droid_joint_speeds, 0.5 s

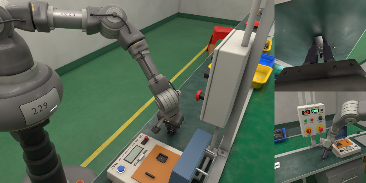R joints -52 91 -42 72 -78 -55 58, 521 341 19, 0 41 -91, -100 0 0, 20. Torso joints 253. Camera 771 -321 661, -46 70 -55, 83 55 0

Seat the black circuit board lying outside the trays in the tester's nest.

[-0.27, -0.41, 0.03, 0.78, 0.54, 0.40, 0.33, 0.85, 0.002]
